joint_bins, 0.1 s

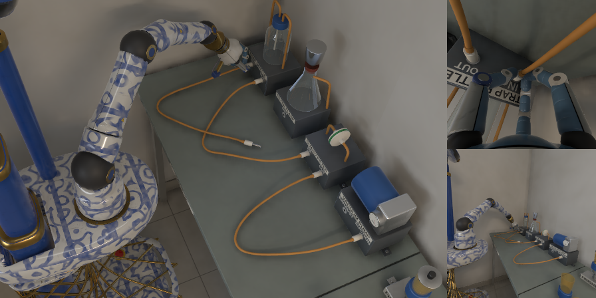R joints -46 52 -16 74 -23 27 -31, 675 337 56, 61 -1 -79, 2 100 1, 8, tips 0 -16 146, 10 6 143, 1 9 142. Torso joints 516. Base. Camera 16 -831 1440, 26 51 -82, 91 -40 4

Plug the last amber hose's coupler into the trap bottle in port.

128 128 128 129 128 128 128 64 128 128 128 128 128 128 128 128 127 128 128 128 128
